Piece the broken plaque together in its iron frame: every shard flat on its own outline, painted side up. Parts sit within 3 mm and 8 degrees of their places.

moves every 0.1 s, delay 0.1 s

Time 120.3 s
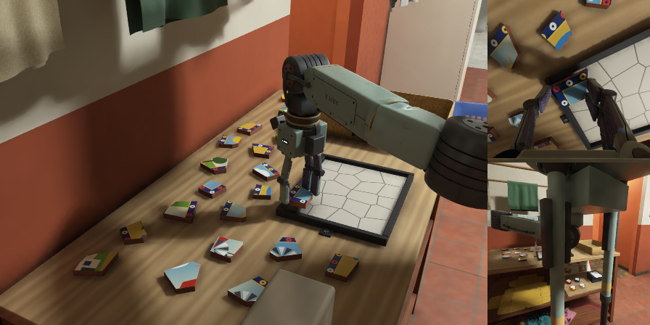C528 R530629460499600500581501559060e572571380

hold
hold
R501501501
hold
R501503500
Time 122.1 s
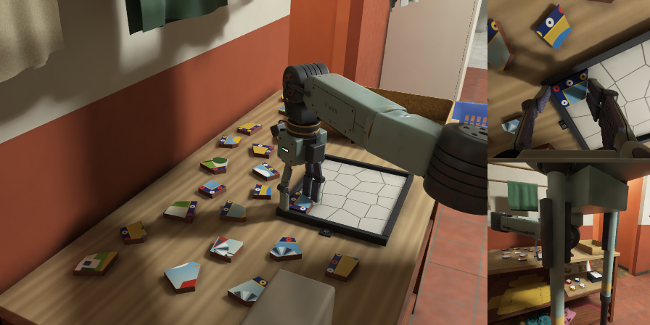C528 R530633460499600500581501559069e571573380

hold
hold
R499496500500500500517
R495493502
R481490508500498499500
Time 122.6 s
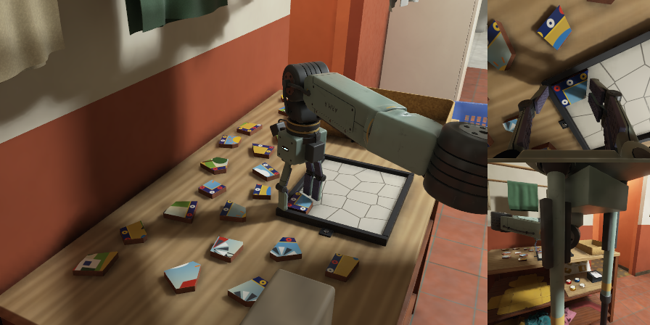C528 R529632460499600500581501559072e571572380

R465489514500496499500
R449492520500494500500
R440497524500493501500
R438503525500493501500
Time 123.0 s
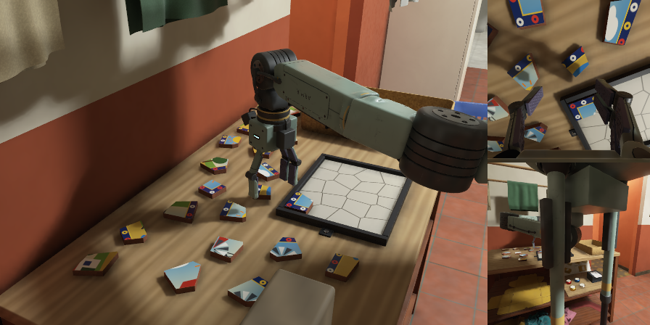C528 R510628468501600500576500565086e565572397

R440507524500493501500
R450511520500494501500
R460514516500495502500
R476514509
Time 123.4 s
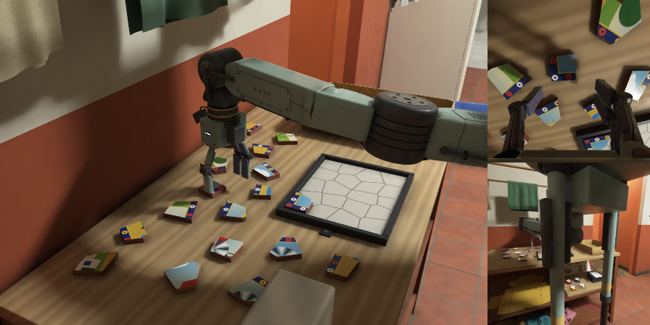C528 R488632477501600500570499572086e560577423

R489511504
R497507501
hold
hold
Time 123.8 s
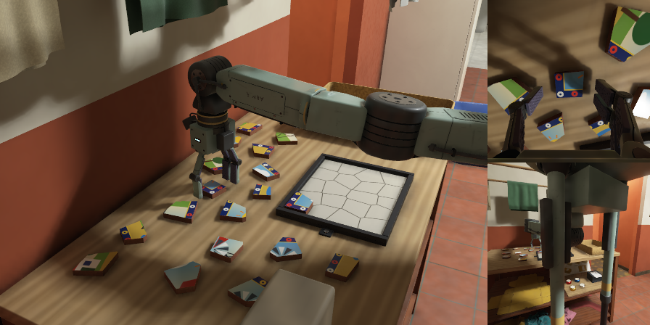C528 R486635478500600500569500572086e560579427

R500500500500500500500
hold
R500500500500500500460
R500500500500500500460
R500500500500500500460
R500500500500500500460
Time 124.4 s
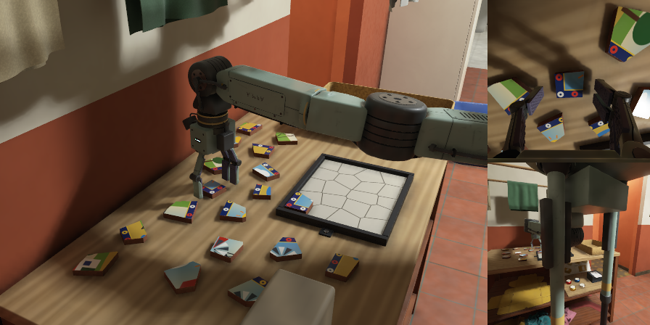C528 R486635477500600500569500572078e560579427

hold
hold
hold
hold
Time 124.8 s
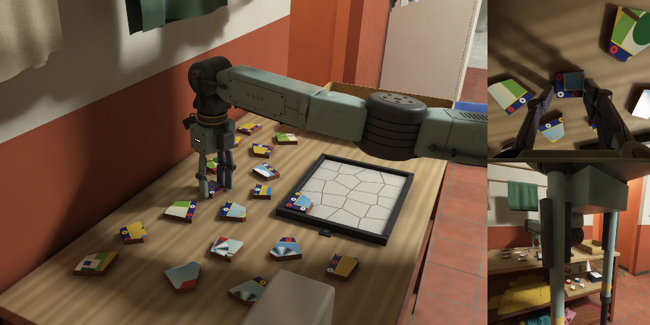C528 R486635477500600500569500572046e560579427

hold
R500496500
R500490500500500500495
R505482503500506500500
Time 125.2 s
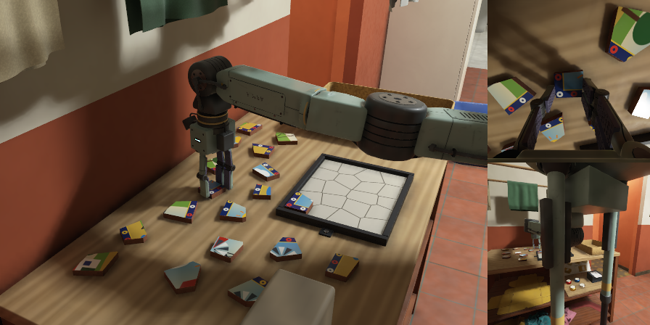C528 R486634477500600500569500572045e560578427

R511478506500514500500
R521480510500527500500
R531487513500538500500
R537494516500545499500
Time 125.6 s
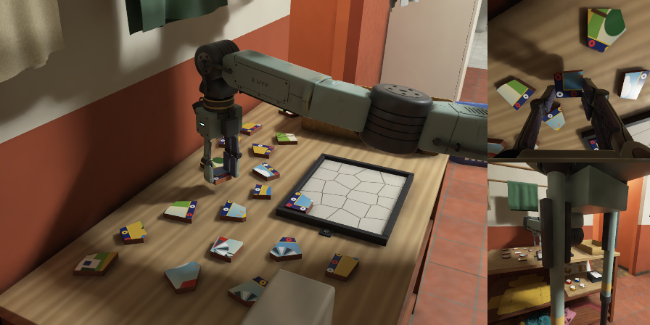C528 R492626481499600500587501550045e561574421

R540498517500549499500
R540500518500550499500
R541500518500551499500
R540500518500550499500
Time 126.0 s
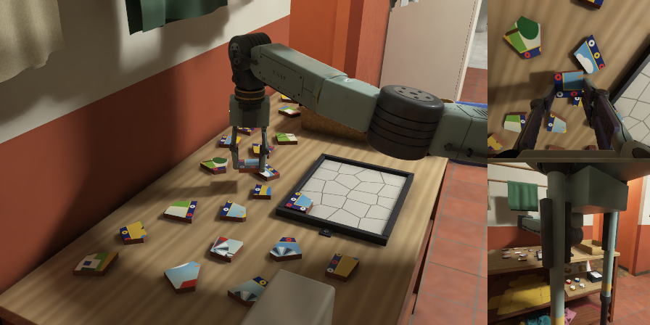C528 R509626488499600500598501480045e561573414

R540500518500550499500
R540500518500550499500
R540500518500549499500
R540500518500549499500
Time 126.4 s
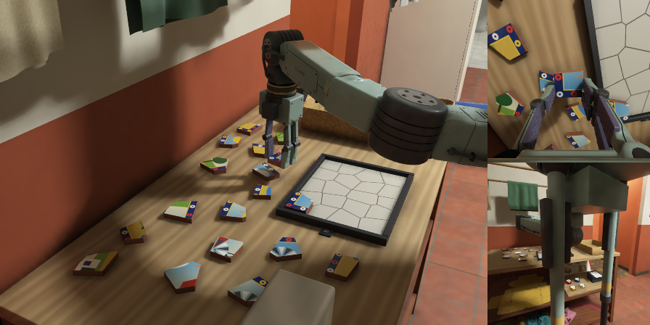C528 R526626496499600500559500419045e561573413

R540500518500549499500
R540500519500550499500
R539502518500550499500
R535504515500543500500
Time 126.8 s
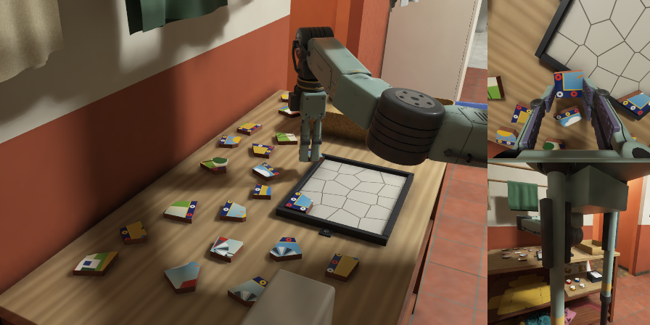C528 R543626503500600499491499400045e561575416

R527506511501533500500
R516506507501520499500
R507506504500510499500
hold
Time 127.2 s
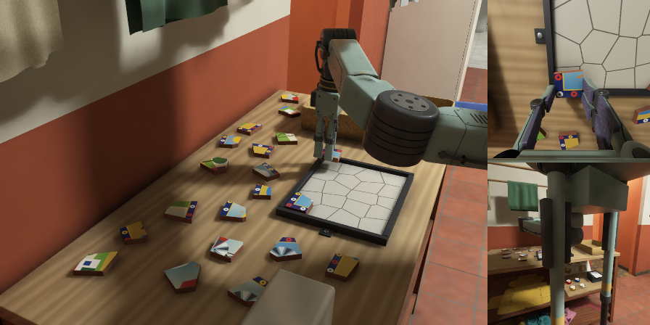C528 R553628508500600500451500413045e561576418

hold
R500500500
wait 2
R500500499
R500501499
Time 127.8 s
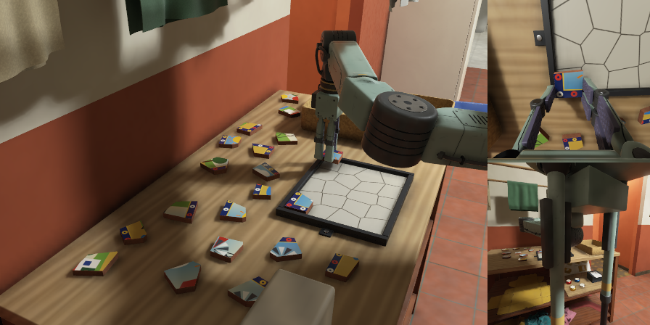C528 R553629508500600500450500413045e561577418

R500503499
R500505500
R500505500
R500505500
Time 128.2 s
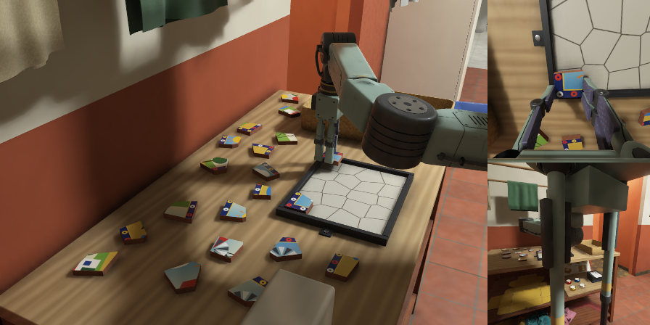C528 R553630507500600500450500413045e560578418

R500506500
R500505500
R500503500
R500502500
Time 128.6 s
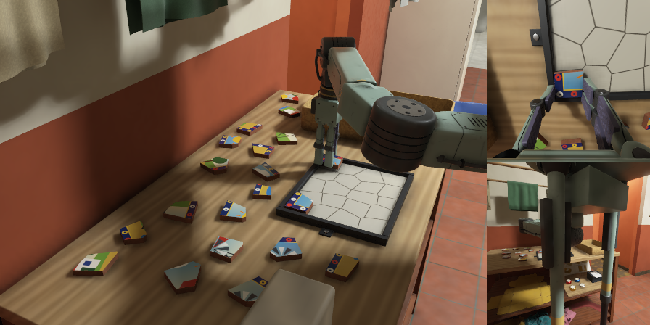C528 R553633507500600500450500413045e560579418

hold
hold
R500500500500500500510
R500500500500500500508
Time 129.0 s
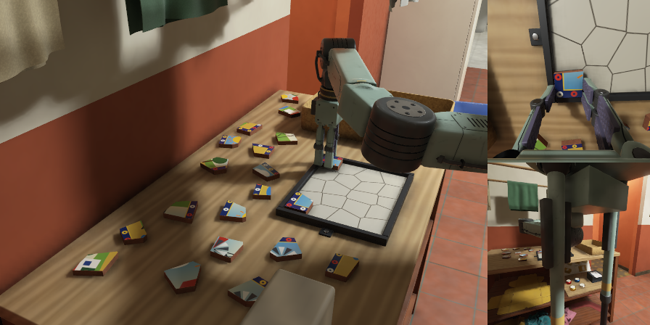C528 R553633507500600500450500413046e560579418

hold
hold
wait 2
R499496501500500500534
R495492502500499500500
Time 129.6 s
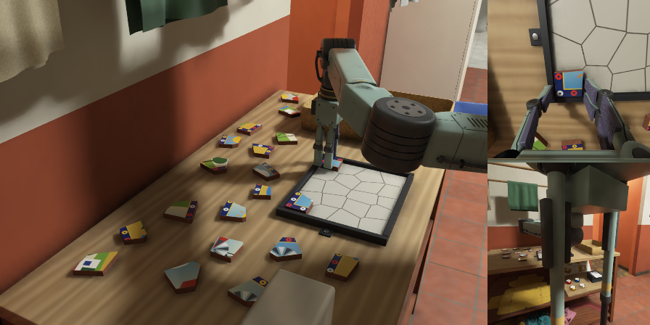C528 R553633507500600500450500413053e560578418

R484489508500497500500
R472489514500495500500
R459493521500494500500
R449498526500492500500
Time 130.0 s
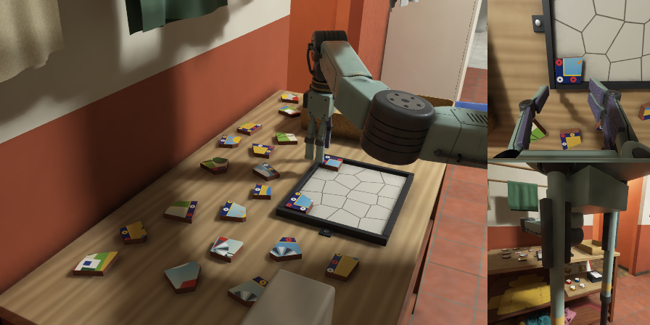C528 R544628512500600500454500411076e561576425

R445504528500491500500
R447509527500491501500
R457513522500493502500
R470516515500495502500
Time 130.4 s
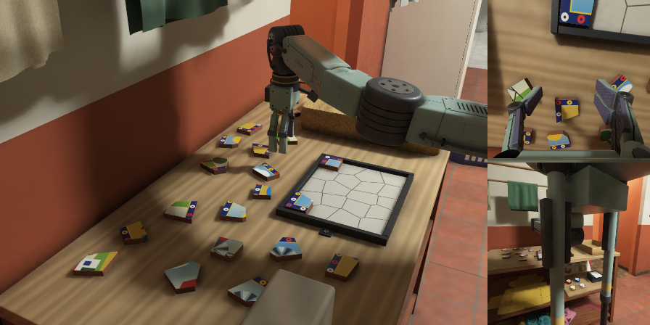C528 R522630523501600499466500406087e564578446

R483514508
R493510503501499501500
R499505500
R500502500
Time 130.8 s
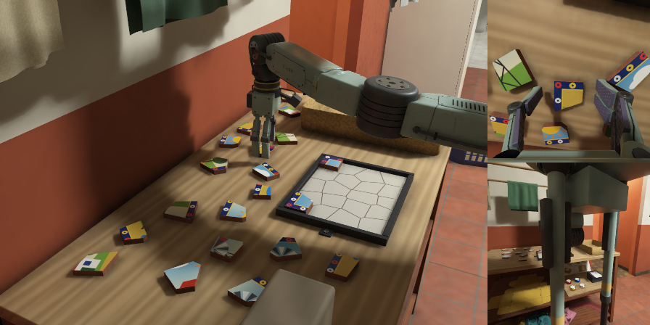C528 R516635526501600500469500405087e565581450

hold
hold
R500500500500500500460
R500500500500500500460
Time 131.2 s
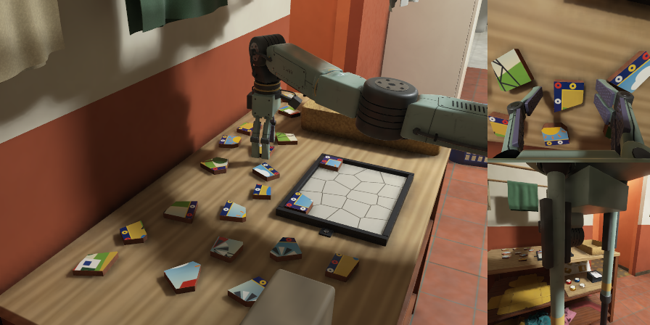C528 R516635526500600500469500405087e565581450

R500500500500500500460
hold
hold
hold
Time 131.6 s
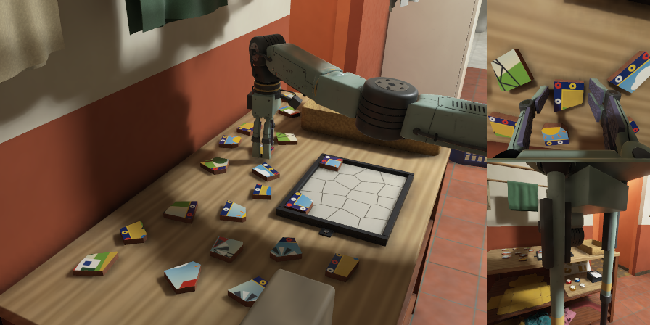C528 R516635526500600500469500405059e565581450

hold
hold
R500499500
R500494500500500500494
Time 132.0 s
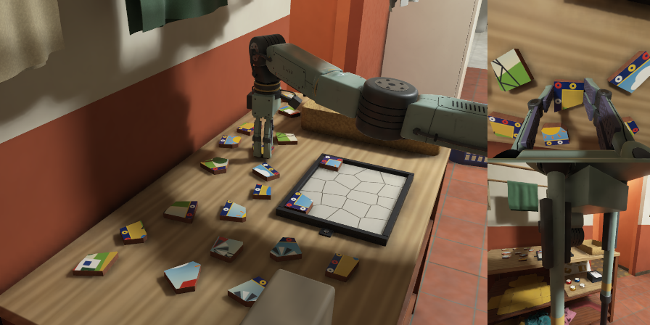C528 R516635526500600500469500405050e565581450

R502488499
R510481495
R520478489500501500500
R536481481500502500500
